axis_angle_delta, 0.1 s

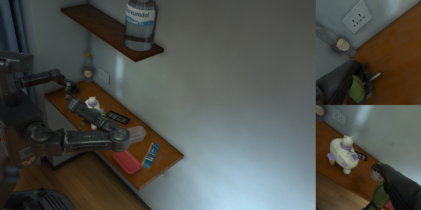R 372 -90 157, 2 4 -100, 100 -1 1, 96, tips 14 -26 114, 21 121 114, 4 121 116, -13 122 112, -28 117 92. L 523 368 3, -1 1 -100, -99 -12 1, 0, tips 17 -35 106, 19 -53 108, 6 -44 66, -10 -42 59, -22 -41 54. Base. Camera -292 -1062 1271, 61 49 -62, 71 -70 14

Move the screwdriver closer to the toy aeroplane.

right position: 0.0 0.0 0.0; rotation: 0.99 -0.17 -0.01 0.1; thumb: 0.2 -0.1 -0.1; index: 0.0 0.1 0.0; middle: 0.0 0.1 0.0; ring: 0.0 0.0 0.0; little: 0.0 0.1 -0.1
left position: 0.0 0.0 1.3; thumb: 0.2 -1.8 -1.1; index: 0.4 1.8 -1.4; middle: 0.0 0.0 -0.1; ring: 0.0 -0.1 -0.1; little: 0.0 -0.1 -0.1
